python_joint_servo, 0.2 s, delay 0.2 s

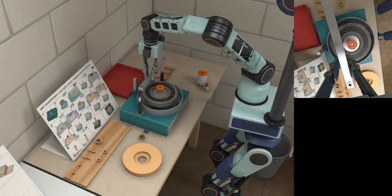R joints -54 44 -73 100 45 70 65, 514 36 1034, 1 0 -100, -99 11 -1, 23. Torso joints 381. Base. Camera 90 1328 2032, 25 -72 -64, -95 -33 1
arm.servo_j([-0.938, 0.771, -1.268, 1.746, 0.784, 1.228, 1.138])
arm.gripper.move(0.023)
torso.move(0.381)
base.move(0.000, 0.000, 0.000)

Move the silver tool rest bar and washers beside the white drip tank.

arm.servo_j([-0.891, 0.731, -1.321, 1.800, 0.753, 1.224, 1.108])
arm.gripper.move(0.000)
